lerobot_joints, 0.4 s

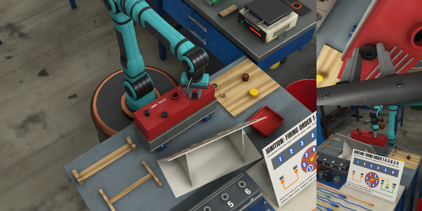R joints 0 -10 101 0 89 -134, 554 -4 195, 0 0 -100, -73 -69 0, 27. Camera 1324 -680 1553, -49 31 -81, 61 79 -7
{"j1.pos": 0.4, "j2.pos": -9.9, "j3.pos": 100.7, "j4.pos": 0.1, "j5.pos": 89.1, "j6.pos": -133.9, "grip.pos": 24}

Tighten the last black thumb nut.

{"j1.pos": 0.4, "j2.pos": -9.9, "j3.pos": 100.8, "j4.pos": 0.1, "j5.pos": 89.0, "j6.pos": -77.7, "grip.pos": 0}
